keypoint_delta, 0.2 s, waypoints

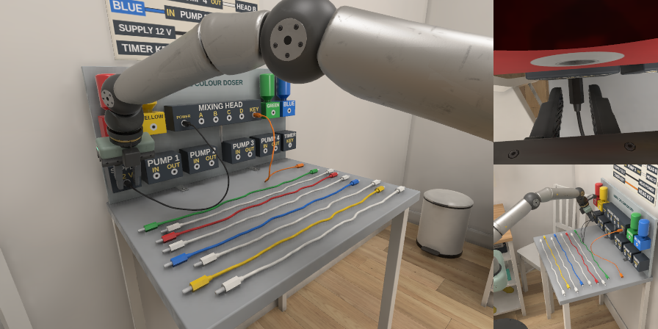R -298 208 597, -25 92 31, 78 0 62, 26. Camera 287, -1 28 96, 100 4 0

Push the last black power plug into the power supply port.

R500500500501499499501499499
